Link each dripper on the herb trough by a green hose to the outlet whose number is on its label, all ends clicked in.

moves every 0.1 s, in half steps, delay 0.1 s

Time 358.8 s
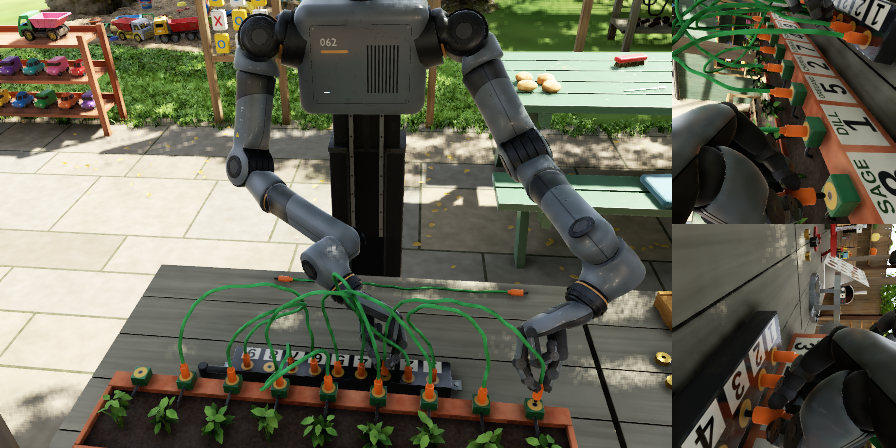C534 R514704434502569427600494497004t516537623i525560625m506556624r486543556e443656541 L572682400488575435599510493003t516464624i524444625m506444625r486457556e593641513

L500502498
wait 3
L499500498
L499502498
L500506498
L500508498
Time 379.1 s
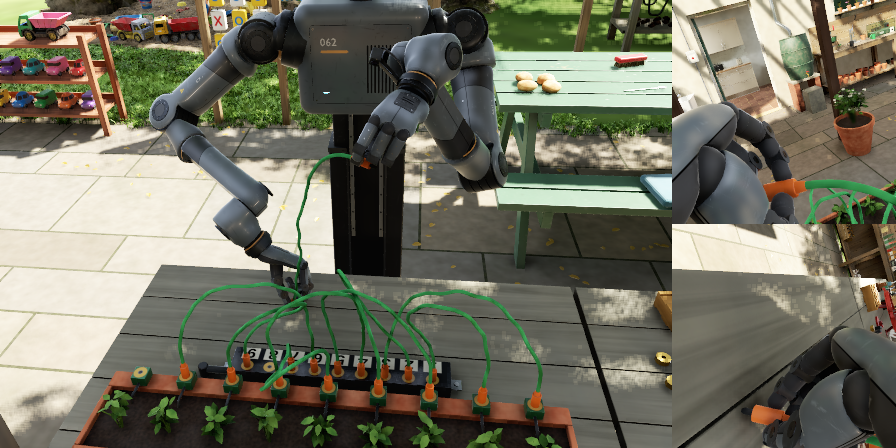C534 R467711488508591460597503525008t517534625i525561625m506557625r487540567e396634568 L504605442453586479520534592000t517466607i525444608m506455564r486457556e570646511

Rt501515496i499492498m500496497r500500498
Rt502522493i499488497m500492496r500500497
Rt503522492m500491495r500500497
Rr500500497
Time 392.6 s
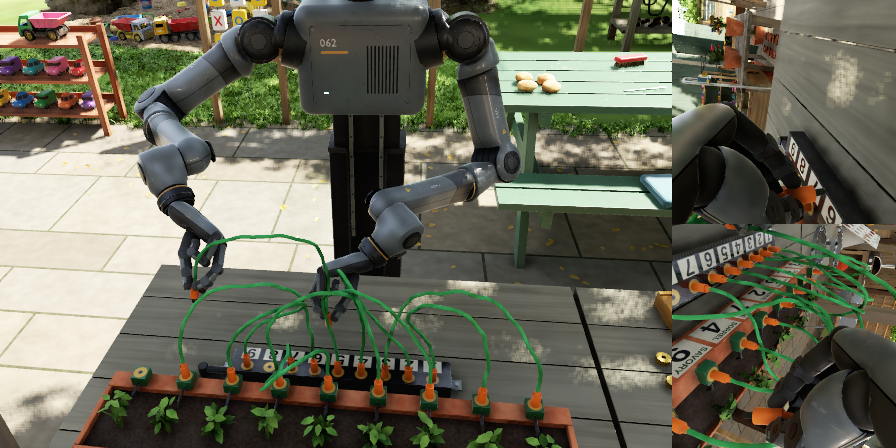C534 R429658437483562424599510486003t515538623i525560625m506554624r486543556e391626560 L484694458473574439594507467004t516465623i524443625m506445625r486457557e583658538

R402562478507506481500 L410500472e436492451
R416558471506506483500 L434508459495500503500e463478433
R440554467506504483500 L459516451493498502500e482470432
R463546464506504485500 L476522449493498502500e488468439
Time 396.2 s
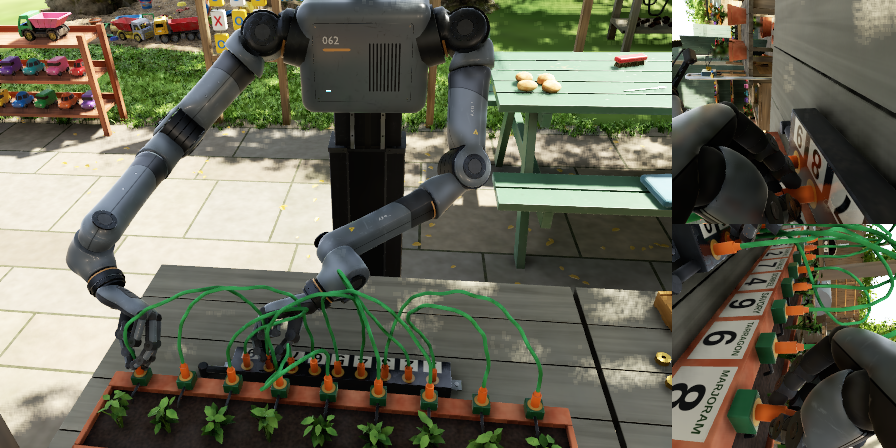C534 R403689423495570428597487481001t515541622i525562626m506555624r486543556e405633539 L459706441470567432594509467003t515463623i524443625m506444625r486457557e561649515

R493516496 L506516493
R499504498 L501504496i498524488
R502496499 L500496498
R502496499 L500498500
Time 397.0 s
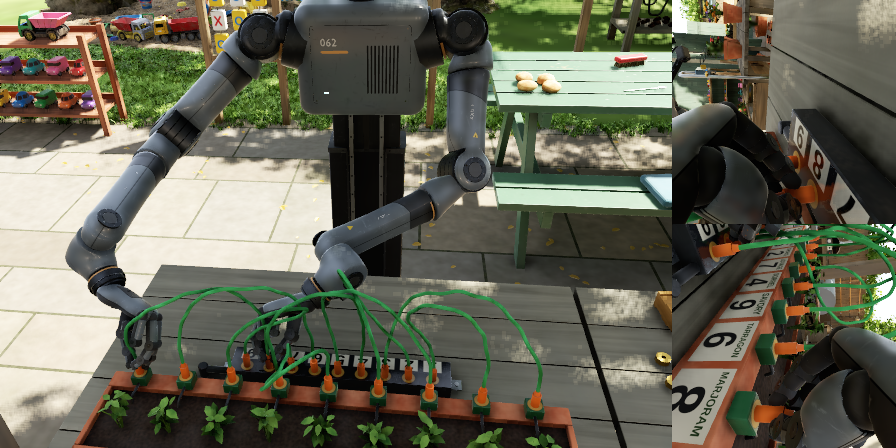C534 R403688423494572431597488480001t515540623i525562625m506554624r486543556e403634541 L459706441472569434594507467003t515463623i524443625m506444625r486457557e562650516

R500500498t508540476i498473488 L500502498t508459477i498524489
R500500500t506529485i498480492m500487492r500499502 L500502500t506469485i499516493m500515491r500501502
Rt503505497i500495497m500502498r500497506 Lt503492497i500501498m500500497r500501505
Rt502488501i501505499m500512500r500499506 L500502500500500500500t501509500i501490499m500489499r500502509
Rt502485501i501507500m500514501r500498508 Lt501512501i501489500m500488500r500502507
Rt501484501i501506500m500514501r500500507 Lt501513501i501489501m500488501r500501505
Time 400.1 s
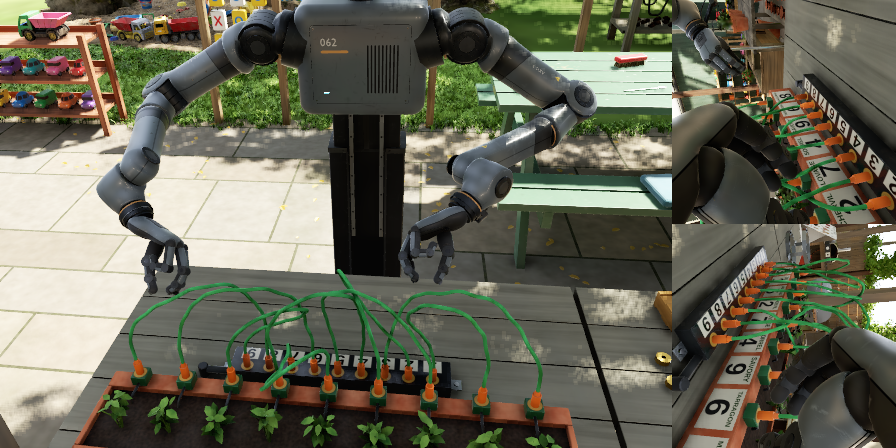C534 R410673458494571430597488480025t517526624i525568625m506568624r487540567e391624581 L537671457484561422598502482026t517475624i525432625m506432625r487460567e628626552

R505460555487500509500 L620462490494492499500
R502458550485498513500 L613464491494492499500
R499464537487498511500 L591472491496494499500
R498474526489500510500 L566480492496496499500
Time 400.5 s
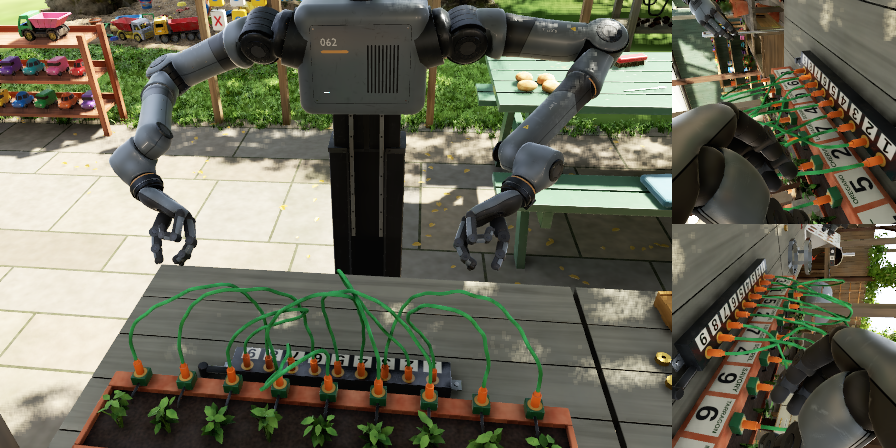C534 R411665470490565425598493481025t517526624i525568625m506568624r487540567e391618596 L563663455489558419599501488026t517475624i525432625m506432625r487460567e637592554

R497480520492500508500 L554484491497496497500
R498482518492500506500 L549486494499496498500e495470511
R500482516492500506500 L544488496498496500500
R501486515495500505500 L537490501
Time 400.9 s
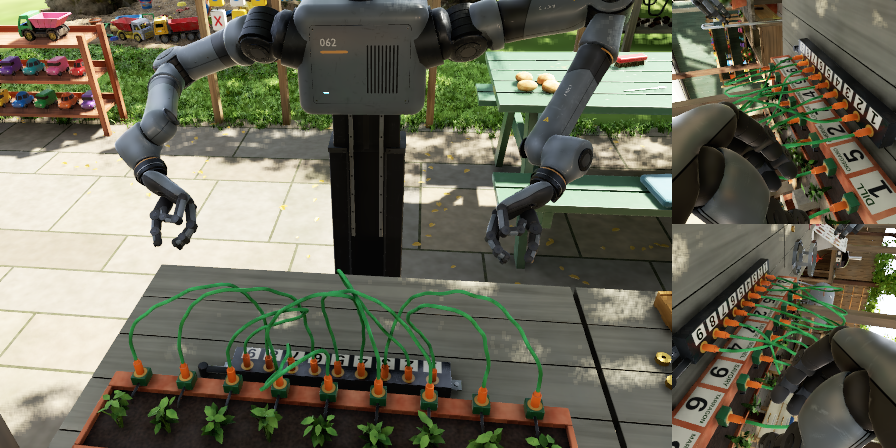C534 R411659475486559420598498482025t517526624i525568625m506568624r487540567e394616603 L575659453491557418599500490026t517475624i525432625m506432625r487460567e636575552

hold
hold
R499502498
hold
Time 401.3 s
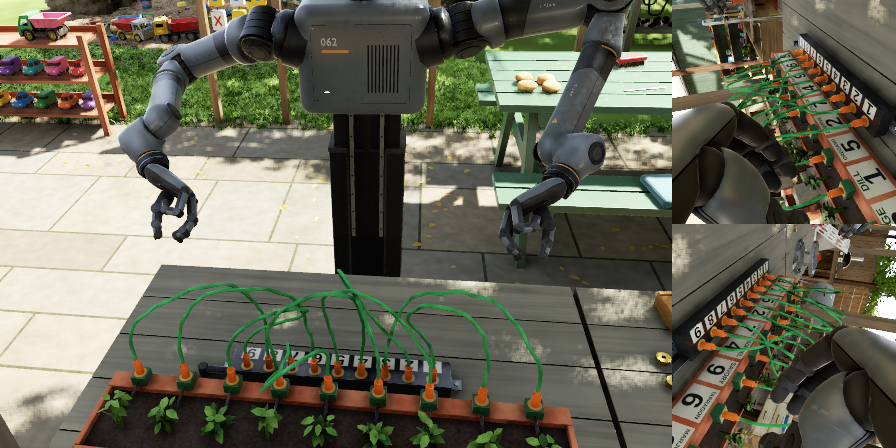C534 R411657477485557419598500482025t517526624i525568625m506568624r487540567e395616606 L579657454492556418600501491026t517475624i525432625m506432625r487460567e636575554

hold
hold
R504498501 L504500501
R502500500 L502500500
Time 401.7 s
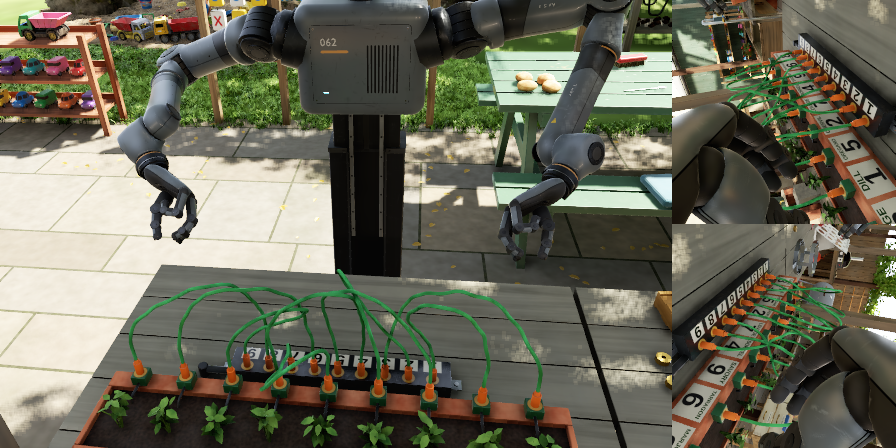C534 R411657477485557419598500482025t517526624i525568625m506568624r487540567e395616606 L579657454492556418600500491026t517475624i525432625m506432625r487460567e636575555

hold
hold
hold
hold
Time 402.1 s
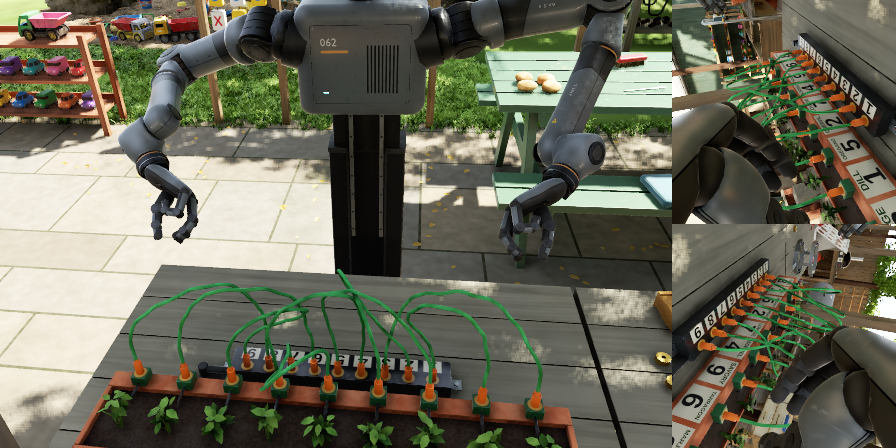C534 R411658477485557419598500482025t517526624i525568625m506568624r487540567e395616606 L580658454492556418600500491026t517475624i525432625m506432625r487460567e636575555

hold
hold
hold
hold
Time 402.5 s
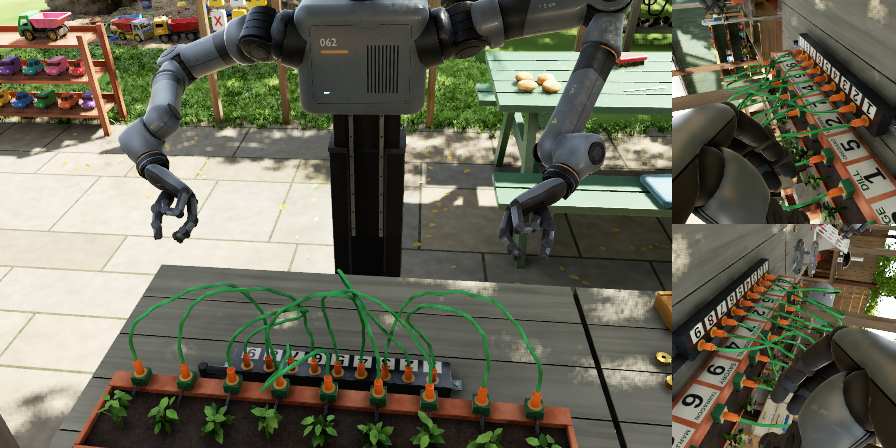C534 R411657477485557419598500482025t517526624i525568625m506568624r487540567e395616606 L580657454492556418600500491026t517475624i525432625m506432625r487460567e636575555

hold
hold
hold
hold
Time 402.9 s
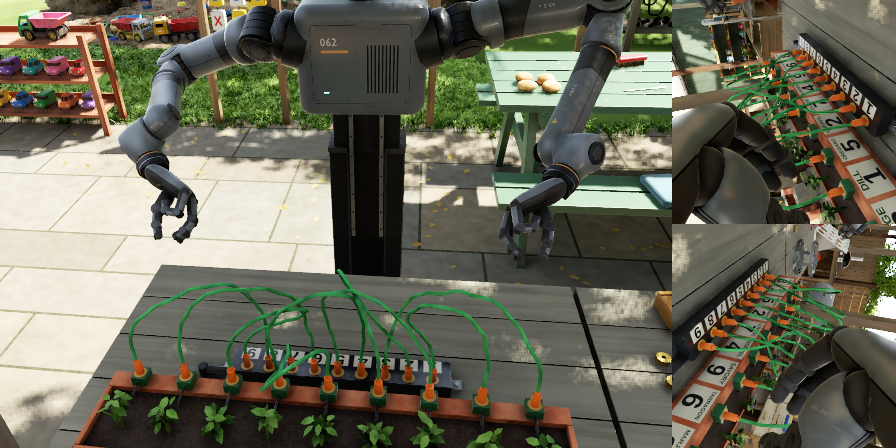C534 R411658477485557419598500482025t517526624i525568625m506568624r487540567e395616606 L580657454492556418600500491026t517475624i525432625m506432625r487460567e636575555

done
